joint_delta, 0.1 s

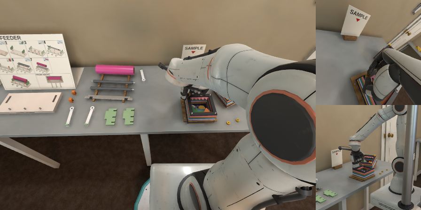R joints -13 -2 134 -66 49 89, 514 -8 859, 1 0 -100, 64 -77 0, 1, tips 24 50 154, 26 82 156, 9 64 90, -15 61 79, -31 60 72. Torso joints 417. Base. Head 0 54. Camera 13 156 1473, 58 0 -81, 0 -100 0

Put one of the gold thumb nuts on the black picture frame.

R464584402521709600499t501511496i502488494m500500499r500501500l501500500 B500500500
